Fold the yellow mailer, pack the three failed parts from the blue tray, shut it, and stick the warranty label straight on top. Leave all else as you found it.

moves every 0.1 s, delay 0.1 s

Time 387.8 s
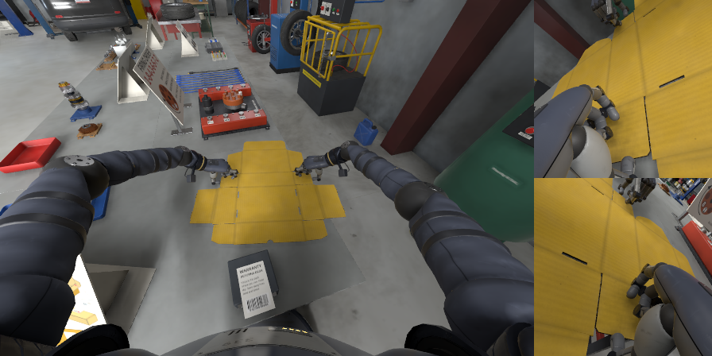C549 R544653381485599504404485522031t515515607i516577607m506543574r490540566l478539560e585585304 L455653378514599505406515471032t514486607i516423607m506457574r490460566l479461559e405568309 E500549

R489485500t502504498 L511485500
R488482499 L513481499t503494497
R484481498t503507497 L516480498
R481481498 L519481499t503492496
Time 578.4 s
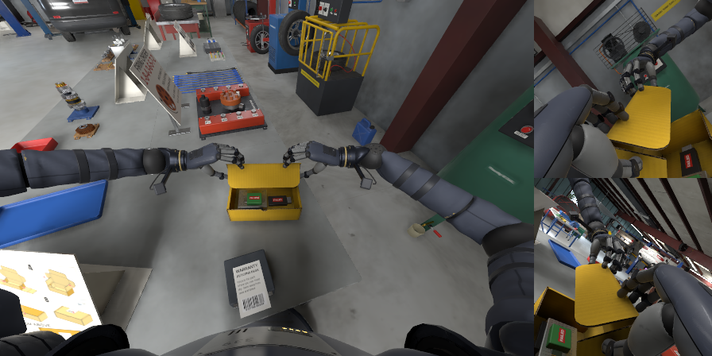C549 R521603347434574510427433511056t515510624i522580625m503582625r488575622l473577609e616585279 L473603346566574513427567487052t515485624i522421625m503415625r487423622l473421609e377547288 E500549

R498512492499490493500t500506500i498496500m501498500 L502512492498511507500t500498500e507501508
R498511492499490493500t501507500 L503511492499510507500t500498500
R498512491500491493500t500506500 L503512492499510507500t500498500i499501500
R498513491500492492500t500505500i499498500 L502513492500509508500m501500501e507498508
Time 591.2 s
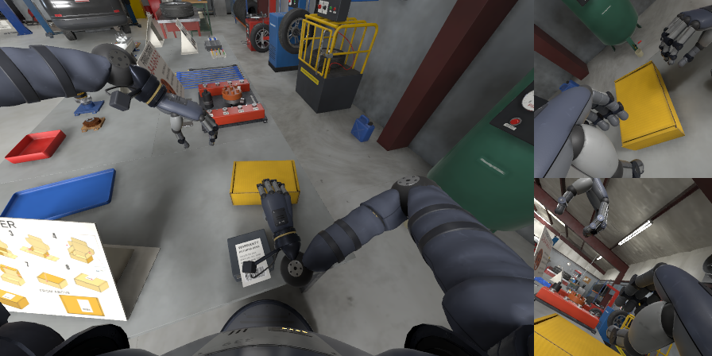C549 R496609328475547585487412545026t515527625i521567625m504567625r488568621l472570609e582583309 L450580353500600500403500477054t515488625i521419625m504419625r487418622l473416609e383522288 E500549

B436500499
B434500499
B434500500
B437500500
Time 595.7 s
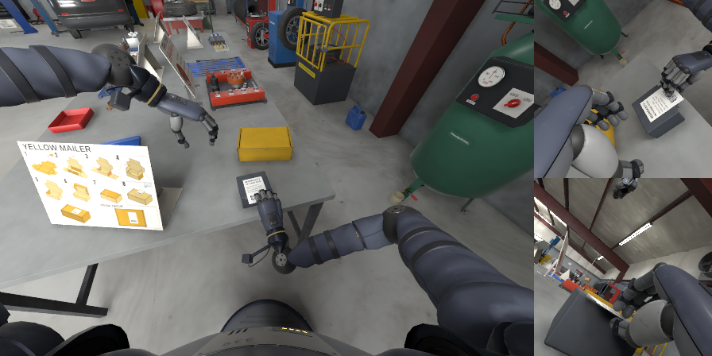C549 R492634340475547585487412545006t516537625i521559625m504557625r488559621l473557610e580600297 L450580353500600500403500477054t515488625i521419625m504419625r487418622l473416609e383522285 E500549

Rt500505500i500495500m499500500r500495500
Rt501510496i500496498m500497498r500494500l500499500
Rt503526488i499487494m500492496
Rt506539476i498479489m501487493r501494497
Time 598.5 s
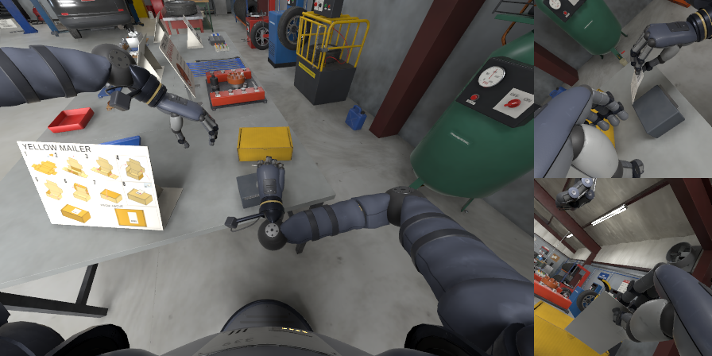C549 R497602349497547588499412547000t516547623i521556625m501554625r488547619l472553610e578590304 L450580353500600500403500477054t515488625i521419625m504419625r487418622l473416609e383522285 E500549

hold
B506500500
B516500500
Rt503533479m504486491r500499500 B527500500
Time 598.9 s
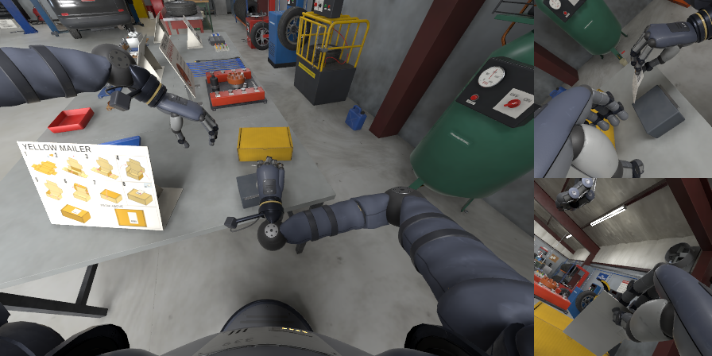C549 R497602349498547588499412547000t516547623i522556625m501554625r488546619l472553610e578590305 L450579353500600500403500477054t515488625i521419625m504419625r487418622l473416609e383522286 E500549

B537500500
B547500500
Rt502533480m497487493r500499500 B555500500
B560500501
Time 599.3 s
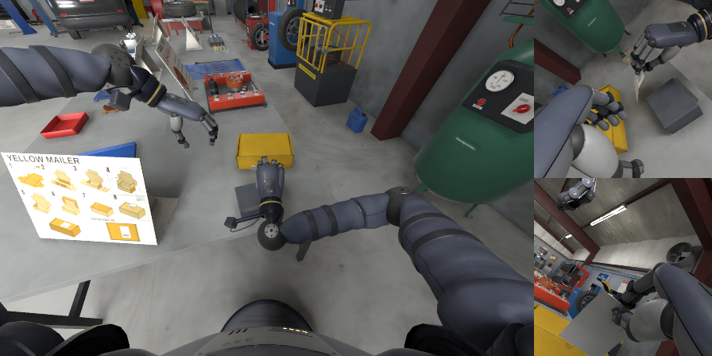C549 R497602349498547588499412547000t517547623i522555625m509555625r488546619l472553610e578590305 L450579353500600500403500477054t515488625i521419625m504419625r487418622l473416609e383522286 E500549

B564500501
Rt503532480m497486492r500502501 B566500500
B566500500
B564500500
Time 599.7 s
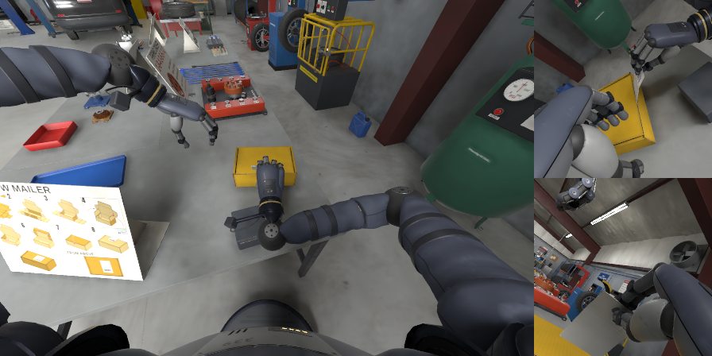C549 R497603349498547588499412547000t516547623i522556625m505555625r488545619l472553610e578590304 L450580353500600500403500477054t515488625i521419625m504419625r487418622l473416609e383522285 E500549

Ri498473485m504485491r500499500 B559500500
B553500500
B545500501
Rm497486492r500502500 B536500501
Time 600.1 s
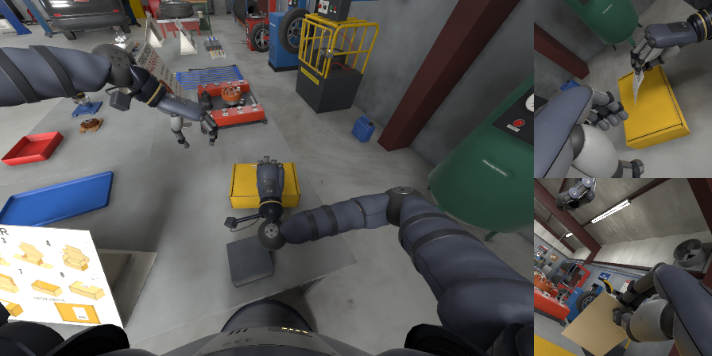C549 R497603349498547588499412547000t516547623i521555625m508555625r488546620l472553610e578590303 L450580353500600500403500477054t515488625i521419625m504419625r487418622l473416609e383522284 E500549

B525500500
B514500500
Rm503485492r500498499
hold
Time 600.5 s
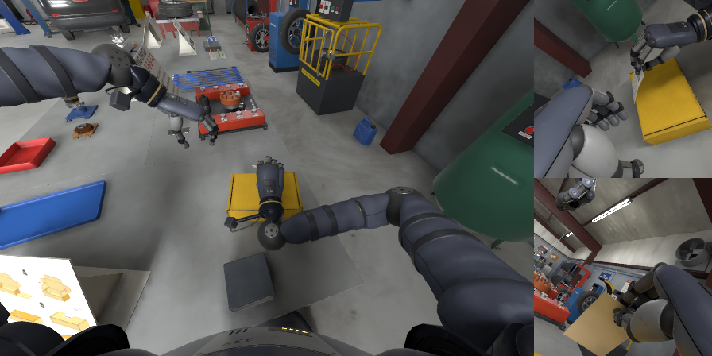C549 R497603349498547588499412547000t514547622i520555625m501554625r488548620l472553610e578590303 L450580353500600500403500477054t515488625i521419625m504419625r487418622l473416609e383522284 E500549

hold
hold
hold
Rt505532481m504485491
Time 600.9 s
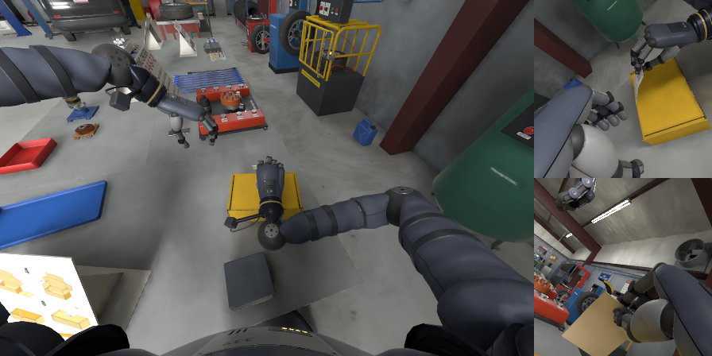C549 R497602349498547588499412547000t514546623i520555625m501554625r488545619l472553610e578590304 L450580353500600500403500477054t515488625i521419625m504419625r487418622l473416609e383522285 E500549

hold
hold
R500509498m500486492 L507512500500502501500
R500518496500499500500 L515524501500503502500
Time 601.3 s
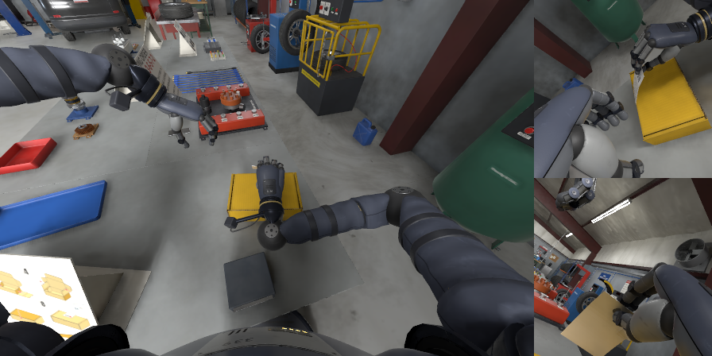C549 R497603349498547588499412547000t516546623i520555625m506554625r488545619l472553610e578590304 L450580353500600500403500477054t515488625i521419625m504419625r487418622l473416609e383522285 E500549

R501521496 L518529502499503502500
R501518497500499500500 L518528502500504502500
R500515497e500504498 L517528501500504502500
R500512496 L517528500500503501500
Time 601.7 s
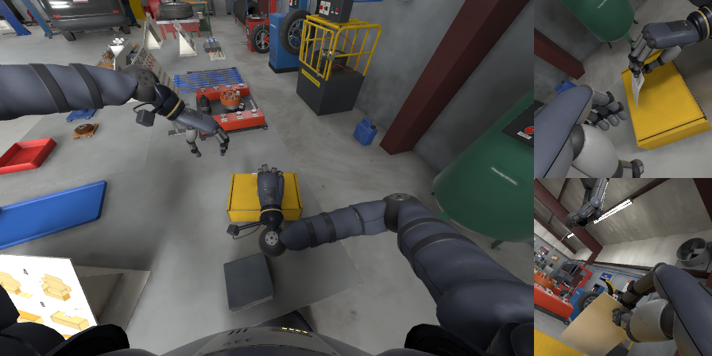C549 R496610347497547588498412547000t516546623i521555625m509555625r488545619l472553610e578594302 L457591353497600500402497482054t515488625i521419625m504419625r487418622l473416609e387524291 E500549

R500511492498500500500 L517528501500503501500
R501514487496500500500 L518528501500504502500
R501516486494500500500 L518528501500504502500
R502518487491500500500 L517528501500504502500
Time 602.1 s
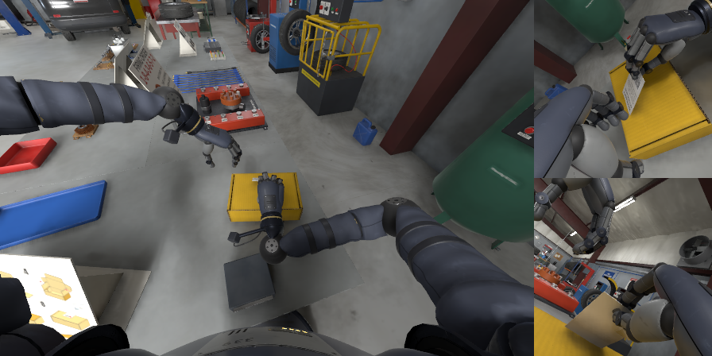C549 R497616344496549587498413549000t516546623i521555625m509555625r488545619l472553610e578597300 L465603354495600499401495488054t515488625i521419625m504419625r487418622l473416609e394528298 E500549

R501519490490500499500e501505496 L517528501500503502500
R500518493490500499500t504531482m496485491e501503498 L516526501500503502500
R500511496493500500500 L510516501
hold
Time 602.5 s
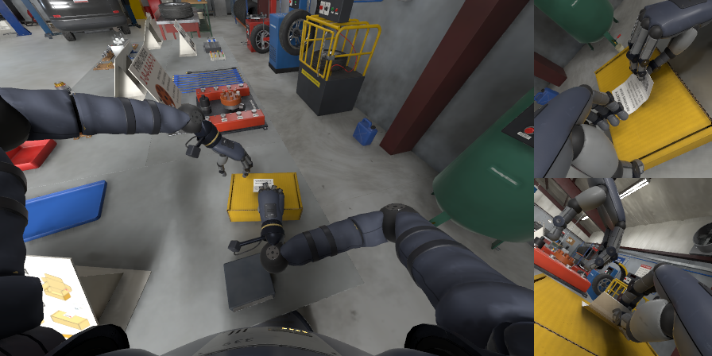C549 R497625339497561579497421561000t516546623i521555625m509555625r488545619l472553610e578600298 L472615354491600499401491493054t515488625i521419625m504419625r487418622l473416609e401533305 E500549

R500501499
hold
Rm496484490 L500500500
hold
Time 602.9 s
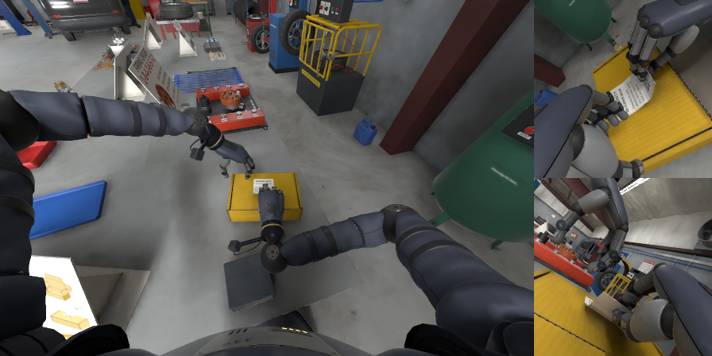C549 R497625339496563578497422563000t516546623i521555625m509555625r488545619l472553610e578600298 L473617354491600499401491494054t515488625i521419625m504419625r487418622l473416609e402534306 E500549

hold
hold
hold
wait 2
Rt506530482r501498499
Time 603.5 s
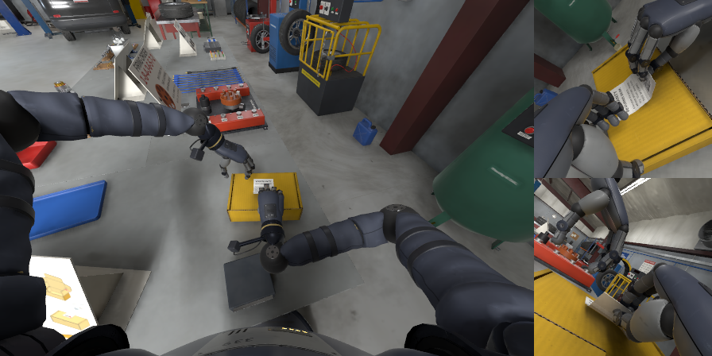C549 R497625339496563578497422563000t515546623i520555625m506555625r488545619l472553610e578600298 L473617354491600499401491494054t515488625i521419625m504419625r487418622l473416609e402534306 E500549

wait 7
Ri499473484
hold
L507503500
L522512502
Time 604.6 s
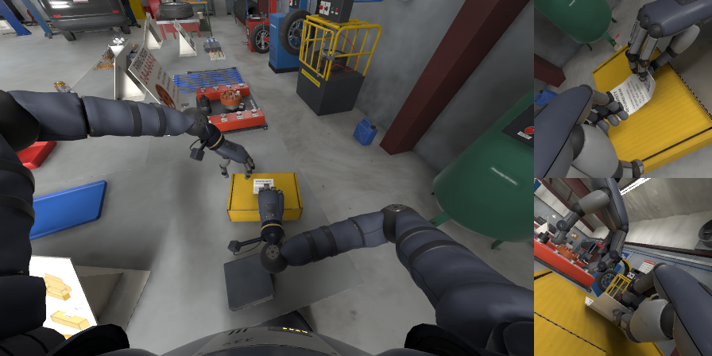C549 R497625339496563578497422563000t516546623i521555625m506555625r489545619l472553610e578600298 L473617354491600500401491493054t515488625i521419625m504419625r487418622l473416609e402534306 E500549

L532518504
L532519504
L524516503
L515513501
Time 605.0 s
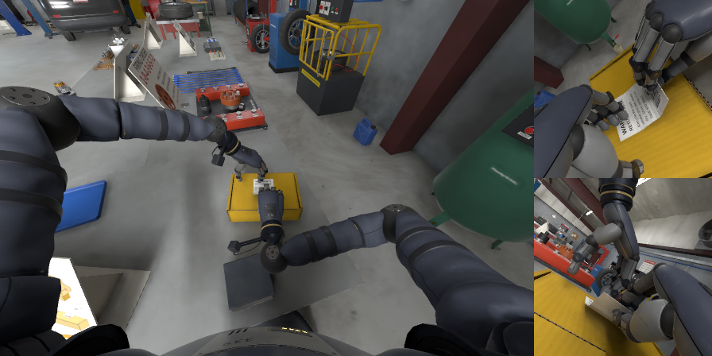C549 R497625339496563578497422563000t516546623i521555625m506554625r489545619l472553610e578600298 L485624355491600499401491494054t515488625i521419625m504419625r487418622l473416609e411537311 E500549

L508512500
L503514500
R501499500 L500512500
R500496500 L498511499m500497501
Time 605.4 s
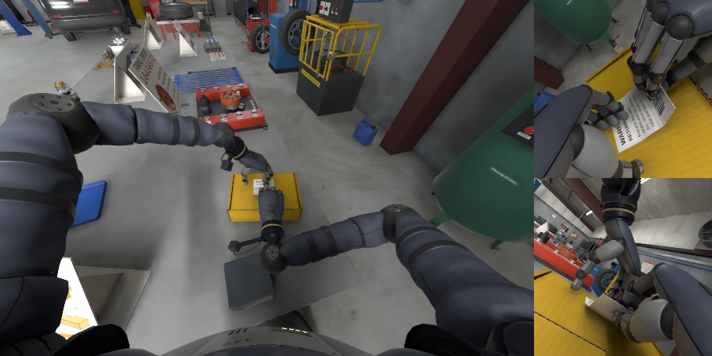C549 R497625339496563578497422563000t516546623i521554625m506555625r489545619l472553610e578600298 L489628356492600500401492493052t515488625i522420625m504421625r487418622l473416609e415541314 E500549

R500495501t503519492i499485493m499490495 Li499498501
Rt500502500i500499500m500499500r500501500 Lm500496501
R500498500t500499500i500502500m500501500r500502501l500502500 Lm499495501
Rt500498500i500503500m501503500r500504501l500503500 Li499497501m499495502
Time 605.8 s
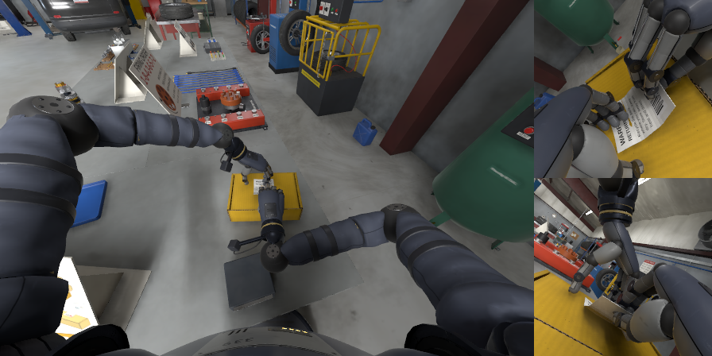C549 R497624339497563578497422563000t515544624i521555625m505555626r489544618l472553610e578600299 L489628356494600500400494493052t515488625i521420625m504421625r487418622l473416609e415542314 E500549

Rt500497499i500504499m501504499r500505501l500505500 Lm500495502
Rt500491499i500507500m500507499r500508500l499509500 Li499496501
Rt500487500m499506500r499513501l500509500 Li499496500m500494501
Rt500487500r499513502
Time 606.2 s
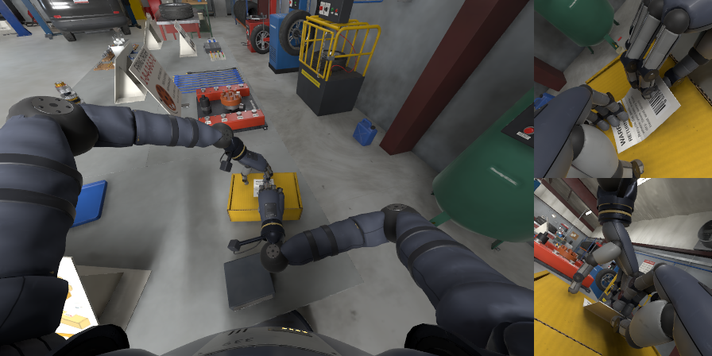C549 R497624339497563578497422563009t515537623i521561625m506561624r489551619l472560610e578600299 L489628356494600500400494493052t515488625i521420626m504420625r487418622l473416609e414542314 E500549

Rt500490501m498501501r499510502l501504500 Li499495500m500494501
Rt500494500
Lm500494502
Rt500499500 Lm500493502
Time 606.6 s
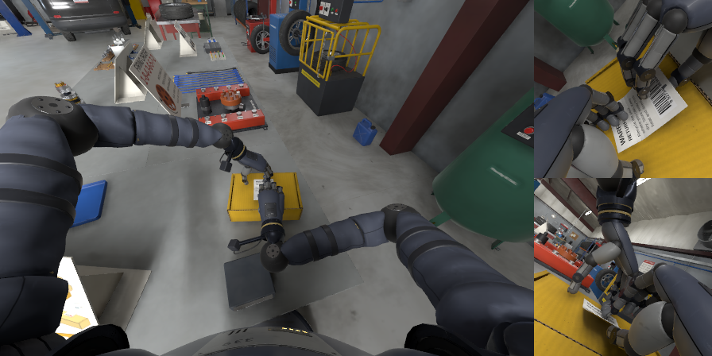C549 R497624339497563578497422563022t515526624i521563625m504563625r488563621l472565610e578600299 L489628356494600500400494494053t515488625i521420625m504420625r487418622l473416609e414542314 E500549

Rt500500501 Li499495501
Rt499502501
hold
R500500500t500503500 Li499495500m500493502
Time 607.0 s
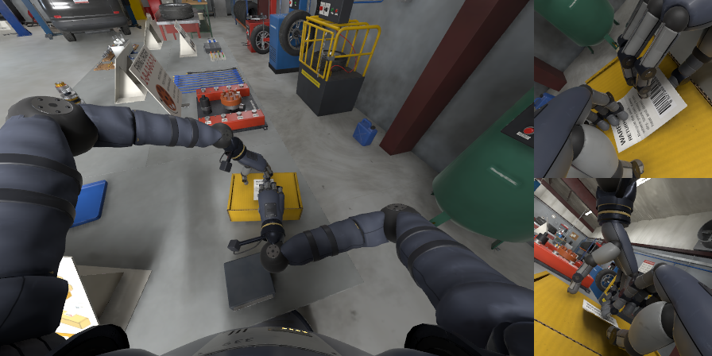C549 R497624339496563578497422563022t515526625i521563625m504563626r488563621l472566610e578600299 L489628357494600500400494493054t515488625i521419626m504419625r487418622l473416609e414542314 E500549

R501501497t500503500
R501501495
R501500493t500502500 Li499494500
R501500493
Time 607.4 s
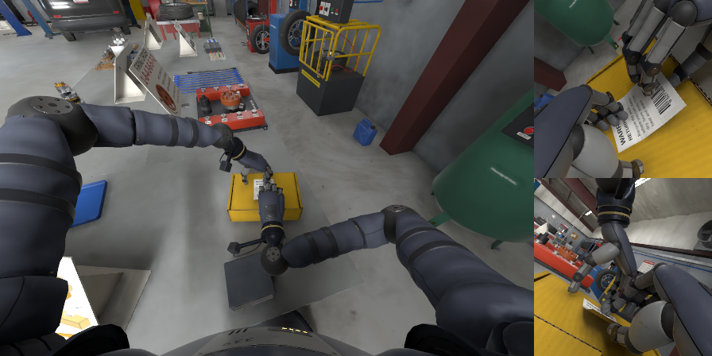C549 R497624337496563578497422563019t515530625i521563625m504563626r488563621l472566610e578600298 L489628356494600500400494494054t515488625i521419625m504419625r487418622l473416609e414542314 E500549

R500501495 Lm500493502
R500501497e501506494
R501501497e502508492
R501501496e503509492
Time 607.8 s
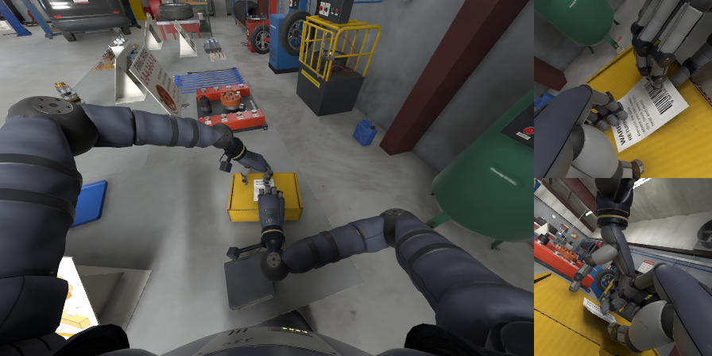C549 R497624334496563578497422563018t515531625i521563625m504563626r488563621l472566610e578602297 L489628356494600500400494493054t515488625i521418625m504419625r487418622l473416609e414542314 E500549

R501500496e502509492
R501500495e502508492
R501500495e502507493 Lm500492503
R501499494e501508492
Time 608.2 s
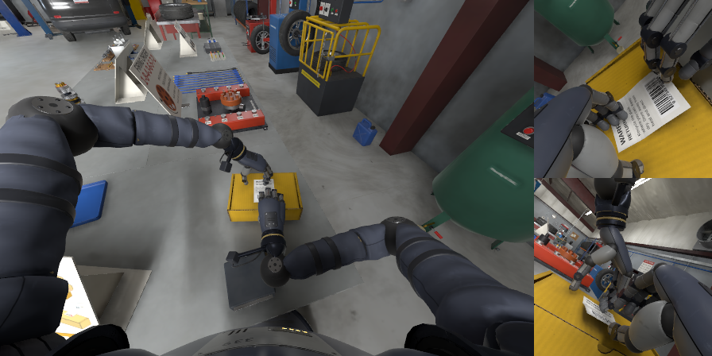C549 R497624331496563578497422563018t515531625i521563625m504563626r488563621l472566610e579606293 L489628357494600501400494493054t515488625i521418625m504419625r487418622l473416609e414542314 E500549

R501497492e501509492
R501498493e501507493 Li500496501
R501499498
hold
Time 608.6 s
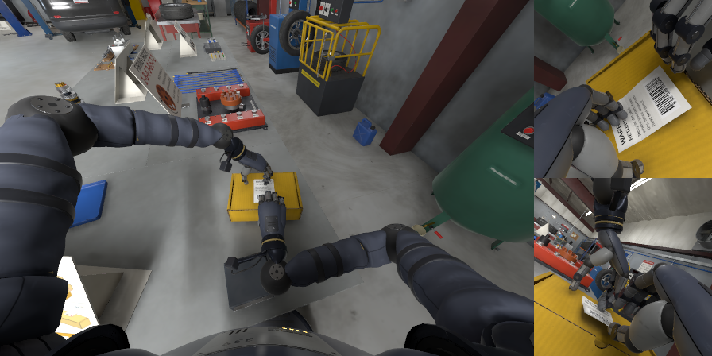C549 R497622328496563578497422563018t515531625i521563625m504563626r488563621l472566610e580609290 L489628357494600501400494493054t515488625i520418626m504419625r487418622l473416609e414542314 E500549

Li501497500
hold
Li501498500
Lm499491502
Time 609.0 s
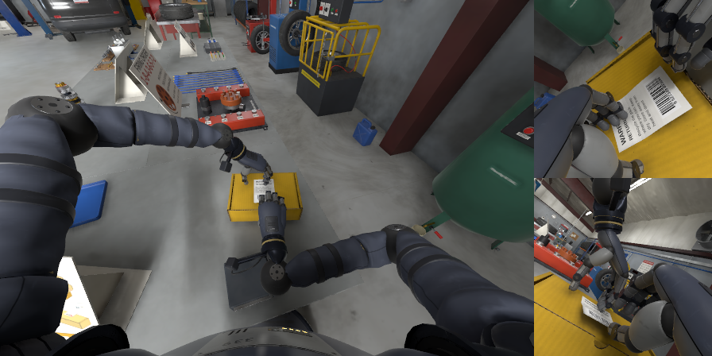C549 R497622328496563578497422563018t515531625i521563625m504563626r488563621l472566610e580609290 L489628357494600501400494493054t515488625i521418626m505419626r487418622l473416609e414542314 E500549

R501502503
hold
Li501498500
R500501502
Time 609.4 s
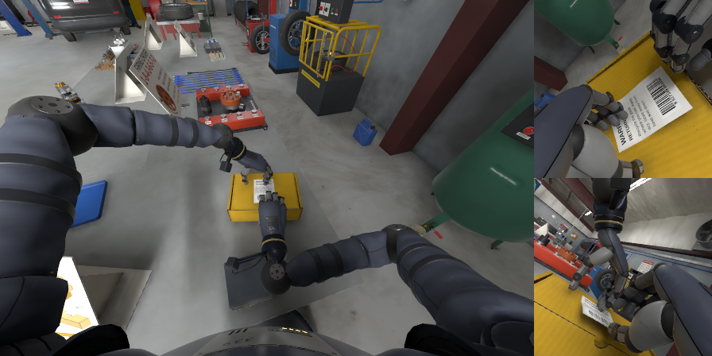C549 R498623328496563578497422563018t515531625i521563625m504563626r488563621l472566610e580609290 L489628357494600501400494493054t515488625i521418626m505419625r487418622l473416609e414542314 E500549

Li501499500m499490502
R501500503
R511494512 L498505500
R524486525 L498498500i501499500
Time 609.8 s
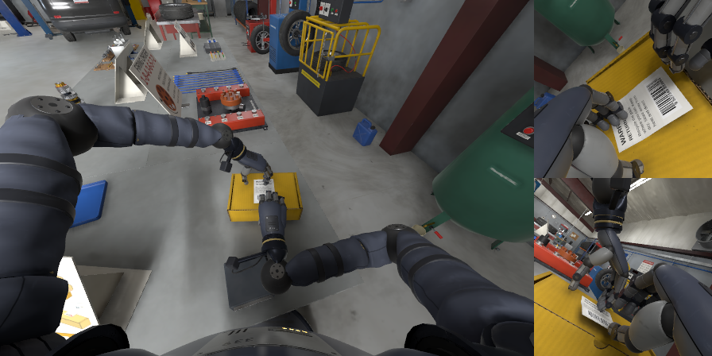C549 R498622329496563578497422563018t515531625i521563625m504563626r488563621l472566610e580609290 L489628357494600501400494493055t515488625i521417626m504419625r487418622l473416609e414542314 E500549

R533484532 L500492498i500501499m499491501
R536487532e538472500 L501488495i499502500m499495500
R537491530e538471497 L501489486m500505499
R537494530501499500500e537473492 L500494477m501508499
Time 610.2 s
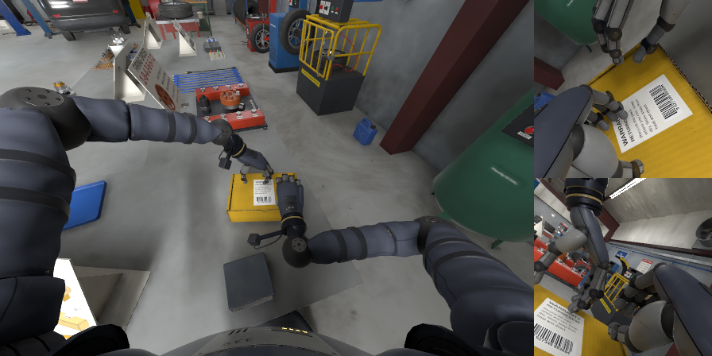C549 R512616341496563578497422563018t515531625i521563625m504563626r488563621l472566610e593600289 L488625354491600500401491493059t515488625i521418625m503409627r487418622l473416609e414538312 E500549

R539496529502498500500e538475487 L500498472m501508499
R542497526503497500500e538474482 L501501473
R545496522504495501500e538473476 L501506480
R547495519505493501500e537472472 L501511489
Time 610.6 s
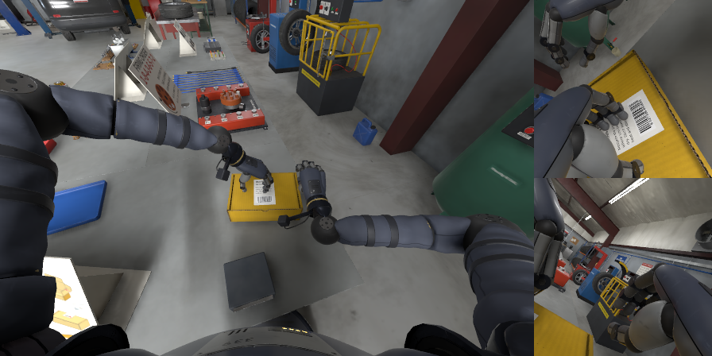C549 R530614353493560579495420560018t515531625i521563625m504563626r488563621l472566610e610588284 L488624343491600500401491494054t515488625i521419626m504418626r487418622l473416609e412532310 E500549

R547495517506492501500 L500515495
R546495517506492501500 L500515499
R531497511504495500500 L500510500
R512499504 Li500499500
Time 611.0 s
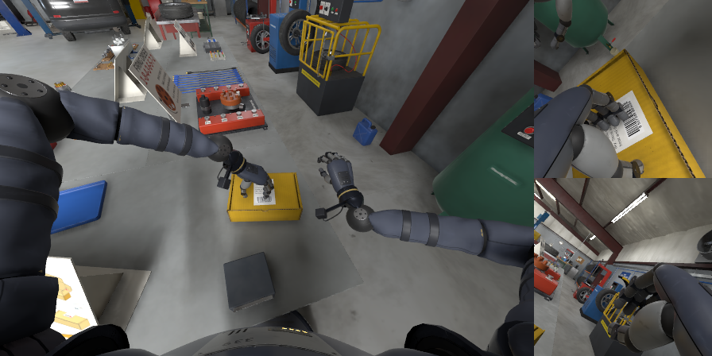C549 R549612361484553583490415552018t515531625i521563625m504563626r488563621l472566610e624578272 L489629342492600500401492494053t515488625i521420625m504420625r487418622l473416609e412533311 E500549

hold
R499501502500500500500
Li500498500m500497501
Li500497500
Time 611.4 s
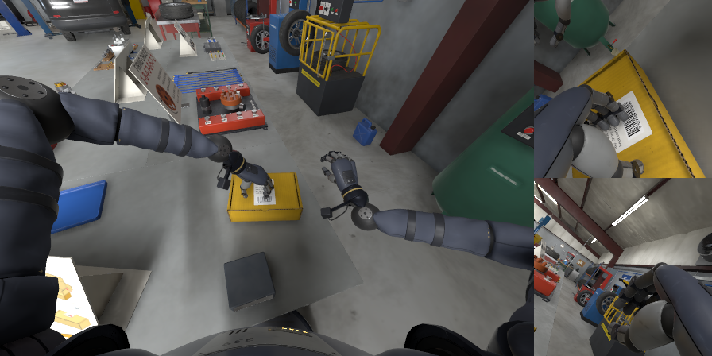C549 R550611361483553583489415552018t515531625i521563625m504563626r488563621l472566610e625576270 L489629342493600500400493493053t515488625i521420625m504420625r487418622l473416609e412534311 E500549

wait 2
Lm499496501
R499499501
Li501496501
hold
Lm500496502
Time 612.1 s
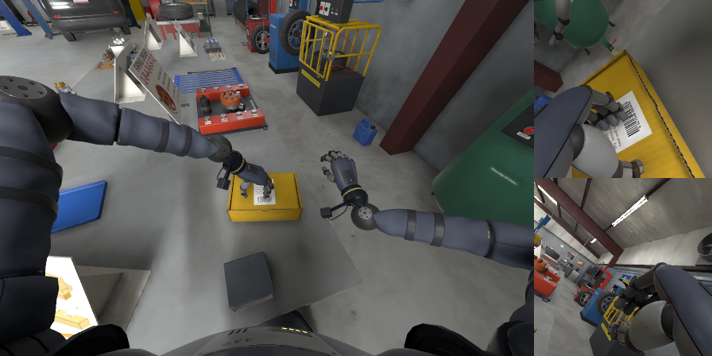C549 R550611361483553583489415552018t515531625i521563625m504563626r488563621l472566610e625576270 L489629342493600500400493493053t515488625i521420625m504420625r487418622l473416609e412534311 E500549

hold
L499504500
L499498500m500496501
L496489500
L490477500500499500500i500501499
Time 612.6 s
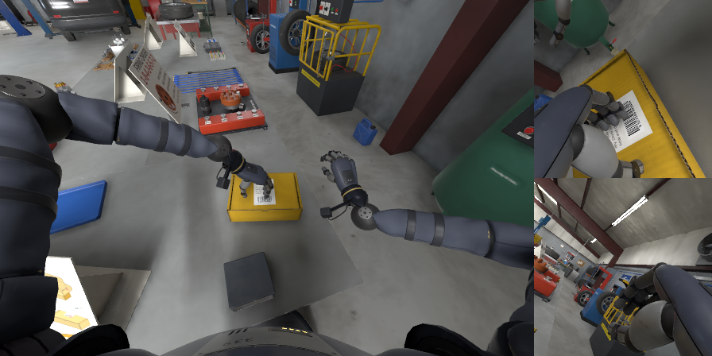C549 R550611361483553583489415552018t515531625i521563625m504563626r488563621l472566610e625576270 L489628341492600500401492493056t515488625i522417626m504418626r487418622l473416609e412533310 E500549

L480471500500498499500i499502500m500502500
L469474501501496497500i499502500m500503500
L461480502501495496500m500503499
L456484503500494495500e454510471
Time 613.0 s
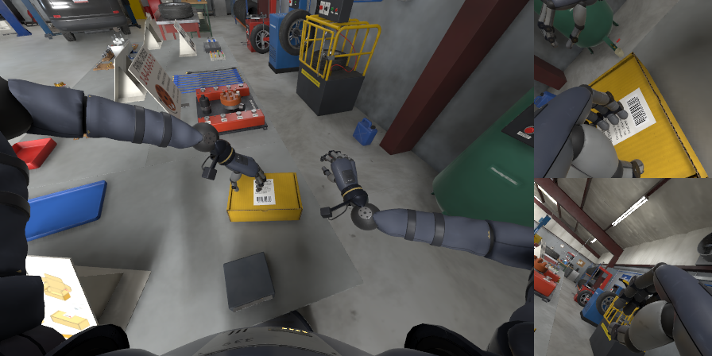C549 R550611361483553583489415552018t515531625i521563625m504563626r488563621l472566610e625576270 L480618342494600500401494490055t515488625i521418626m504417626r487418622l473416609e402528304 E500549

L454485503500493494500e452518467
L452486503501492495500e455521464
L452486503501492495500e462518464
L452486502500493495500e469514465
